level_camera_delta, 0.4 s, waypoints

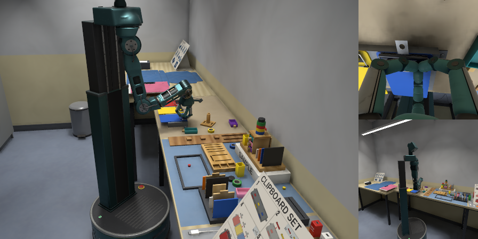R 38 722 1691, -10 99 8, -36 4 -93, 0, tips 0 -8 137, 8 4 137, -7 4 137. Base. Camera 1569, 0 40 92, 100 -1 0

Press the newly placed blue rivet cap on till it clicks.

R495520497500500500503t500516487i479488480m521488479
